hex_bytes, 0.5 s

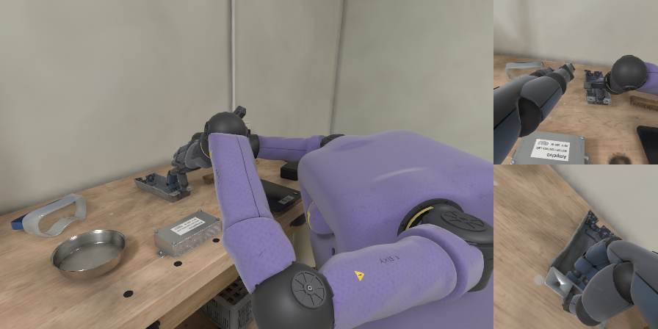R -214 415 874, -1 100 -1, -78 0 62, 6, tips 17 31 104, 26 52 105, 7 52 105. L -81 241 657, 25 72 65, 95 -4 -31, 26, tips 51 -88 64, 26 -129 85, 7 -129 85. Camera 1321, 0 34 94, 100 -1 0

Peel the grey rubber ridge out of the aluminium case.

7E086B66D8AB7EE7FDCC17FF7D280E80082580D80081E80D8017FC820800800800AF1800800800800800800800800800
